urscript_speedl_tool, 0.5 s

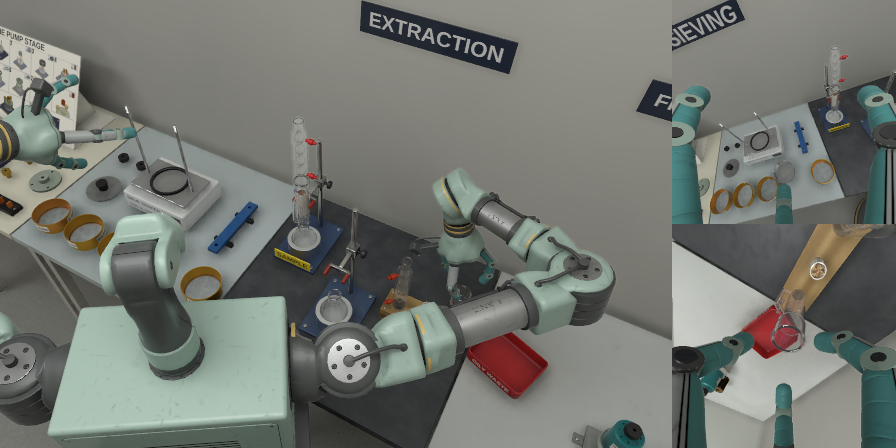R 285 944 658, 21 96 -16, 49 4 87, 65, tips 0 -41 147, 35 20 146, -35 20 147. L -404 581 716, 46 45 77, 89 -18 -42, 142, tips 0 82 147, 71 -41 147, -71 -41 147. Base. Camera 1177, 1 76 65, 100 -1 0

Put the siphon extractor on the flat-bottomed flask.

speedl(in_tool([0.012, 0.003, 0.064, 0.00, 0.00, 0.00]), a=5) # right
rq_move(146) # right
set_thumb([0.000, 0.008, 0.000]) # right
set_index([-0.006, -0.004, 0.000]) # right
set_middle([0.007, -0.004, 0.000]) # right
speedl(in_tool([0.000, 0.000, 0.000, 0.00, 0.00, 0.00]), a=5) # left
rq_move(0) # left
set_thumb([0.000, 0.000, 0.000]) # left
set_index([0.000, 0.000, 0.000]) # left
set_middle([0.000, 0.000, 0.000]) # left
set_base([0.000, 0.000, 0.000])
